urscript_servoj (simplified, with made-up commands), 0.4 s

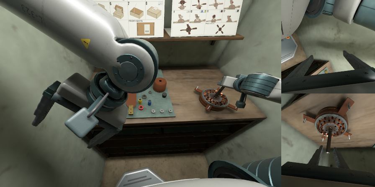R joints 92 98 -98 140 -146 79 -94, 476 -589 153, 63 -46 -62, 59 81 0, 46. L joints 130 4 -96 135 -40 102 -79, 276 147 290, 2 71 -70, 30 67 68, 128. Torso joints 710. Base. Camera 131 -18 555, 67 -13 -73, -19 -98 0
right: servoj([1.6082, 1.7170, -1.7100, 2.4469, -2.5524, 1.3724, -1.6491])
right: rq_move(164)
left: servoj([2.2664, 0.0774, -1.6720, 2.3643, -0.6947, 1.7805, -1.3864])
left: rq_move(0)
set_torso([0.710])
set_base([0.000, 0.000, 0.0000])

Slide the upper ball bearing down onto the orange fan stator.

right: servoj([1.7409, 1.5361, -1.4484, 2.3629, -2.0828, 1.6606, -1.7659])
right: rq_move(154)
left: servoj([2.2657, 0.0790, -1.6725, 2.3632, -0.6959, 1.7821, -1.3883])
set_base([0.000, 0.000, -0.0001])
